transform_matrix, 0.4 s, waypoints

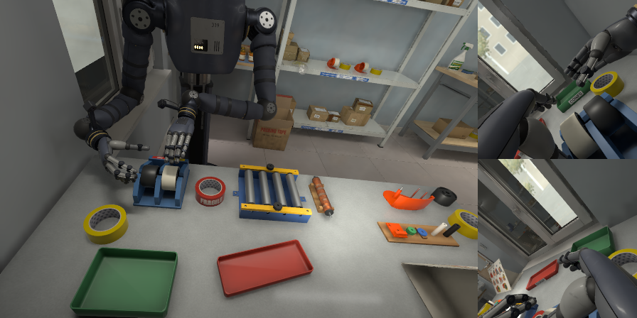R 464 -259 173, 29 95 -16, 96 -29 0, 96, tips 15 -11 123, 21 105 124, 4 106 125, -12 106 122, -28 104 102. L 422 -157 140, 45 -14 -88, -80 37 -47, 96, tips 15 12 123, 21 -106 124, 4 -106 125, -13 -107 122, -28 -104 102. Base. Camera 1033 -193 628, -72 32 -62, 30 94 14
right matrix: 0.044 0.957 0.287 0.464 0.150 -0.291 0.945 -0.259 0.988 0.001 -0.156 0.173; gripper: 0.096; thumb: 0.015 -0.011 0.123; index: 0.021 0.105 0.124; middle: 0.004 0.106 0.125; ring: -0.012 0.106 0.122; little: -0.028 0.104 0.102
left matrix: -0.388 -0.802 0.454 0.422 -0.920 0.368 -0.137 -0.157 -0.057 -0.470 -0.881 0.140; gripper: 0.096; thumb: 0.015 0.012 0.123; index: 0.021 -0.106 0.124; middle: 0.004 -0.106 0.125; ring: -0.013 -0.107 0.122; little: -0.028 -0.104 0.102
base: 0.000 0.000 0.000

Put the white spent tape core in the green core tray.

right matrix: 0.044 0.957 0.287 0.464 0.150 -0.291 0.945 -0.259 0.988 0.002 -0.156 0.172; gripper: 0.094; thumb: 0.015 -0.008 0.125; index: 0.021 0.101 0.125; middle: 0.004 0.102 0.125; ring: -0.013 0.102 0.122; little: -0.028 0.101 0.104
left matrix: -0.388 -0.802 0.454 0.453 -0.920 0.368 -0.136 -0.165 -0.058 -0.470 -0.881 0.078
